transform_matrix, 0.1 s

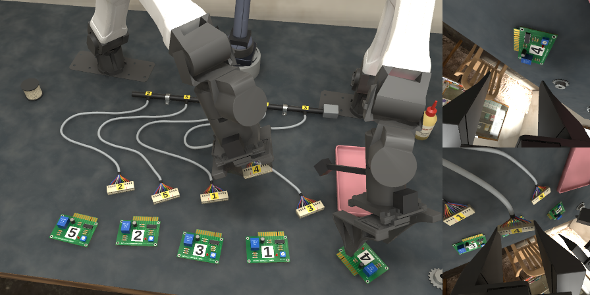R 340 104 95, 23 45 -86, -31 88 37, 51. L 433 311 71, 57 23 -79, -59 79 -19, 75. Camera 842 171 789, -60 -15 -79, -24 97 -1
right matrix: -0.920 -0.314 0.232 0.340 -0.187 0.876 0.445 0.104 -0.343 0.367 -0.865 0.095; gripper: 0.051
left matrix: -0.577 -0.589 0.566 0.433 -0.574 0.785 0.233 0.311 -0.581 -0.190 -0.791 0.071; gripper: 0.075

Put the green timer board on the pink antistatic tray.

right gripper: 0.047
left matrix: -0.587 -0.662 0.466 0.438 -0.601 0.742 0.297 0.323 -0.542 -0.106 -0.834 0.057; gripper: 0.074
